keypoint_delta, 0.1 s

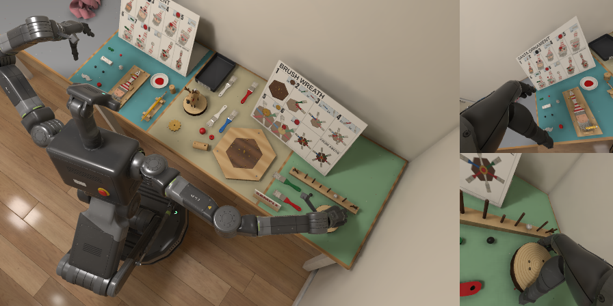R 378 1402 291, 0 100 0, 90 0 43, 96, tips 15 -16 121, 21 108 123, 4 108 125, -13 105 122, -28 103 103. L -562 1098 888, 0 100 0, -34 0 -94, 96, tips 15 12 123, 21 -106 124, 4 -106 125, -13 -107 122, -28 -104 102. Base. Camera 1419, 0 93 38, 100 0 0

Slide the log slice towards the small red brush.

R500501500504499501496500497t500511503i500494502m500498500r500498500l500499500 L500500500 B500500500
